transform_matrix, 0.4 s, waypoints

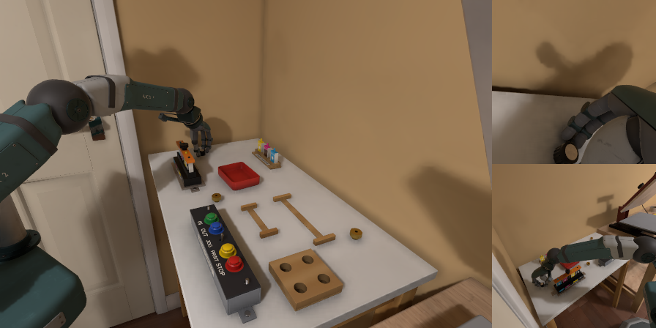R -47 756 875, 0 0 -100, -12 99 0, 29, tips 15 25 124, 24 69 126, 7 69 125. Base. Camera 570 48 1263, -47 77 -43, 85 52 0
matrix: -0.993 -0.122 0.001 -0.047 -0.122 0.993 -0.001 0.756 0.000 -0.001 -1.000 0.875; gripper: 0.029; thumb: 0.015 0.025 0.124; index: 0.024 0.069 0.126; middle: 0.007 0.069 0.125
base: 0.000 0.000 0.000

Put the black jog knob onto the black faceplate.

matrix: -0.993 -0.120 0.004 -0.047 -0.120 0.993 -0.001 0.756 -0.003 -0.002 -1.000 0.875; gripper: 0.003; thumb: 0.015 0.032 0.124; index: 0.024 0.057 0.126; middle: 0.007 0.060 0.125
